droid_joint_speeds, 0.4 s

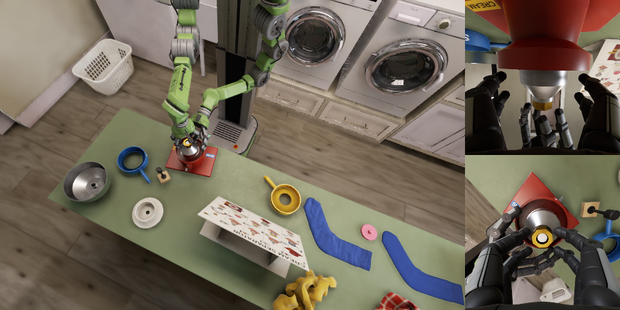R joints -25 40 56 6 45 -128 105, 606 51 191, 0 0 -100, 83 -56 0, 36, tips 19 -26 147, 18 26 147, -18 26 146, -18 -26 147. L joints -31 -26 38 89 -38 -49 -26, 588 49 138, 96 3 -27, -3 100 0, 117, tips 18 66 147, 18 -66 146, -18 -67 147, -18 66 147. Torso joints 764. Base. Camera 981 417 1080, -40 -15 -90, -41 91 3

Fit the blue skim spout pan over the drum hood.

[0.00, 0.08, 0.01, -0.06, 0.04, -0.05, 0.03, 0.71, 0.000, 0.000, 0.000, 0.000, 0.000, 0.000, 0.000, 0.000, 0.000, 0.000, 0.000, 0.000, -0.28, -0.36, 0.04, 0.37, -0.09, -0.30, 0.26, 0.07, 0.000, 0.000, 0.000, 0.000, 0.000, 0.000, 0.000, 0.000, 0.000, 0.000, 0.000, 0.000, 0.000, 0.000, 0.000, 0.000]
